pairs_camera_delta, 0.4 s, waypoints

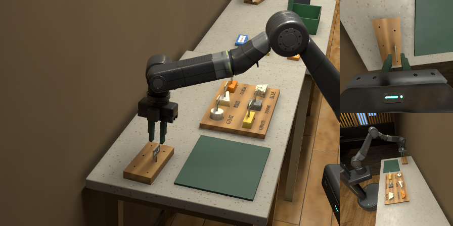R -39 76 1712, -4 89 45, 93 20 -31, 24. Base. Camera 991, 3 -88 -48

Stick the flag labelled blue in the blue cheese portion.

position x=-1 y=+37 z=+20 rotation rx=-0.2 ry=+0.2 rz=+0.2 | base forward=+0 left=+0 turn_left=+0.0
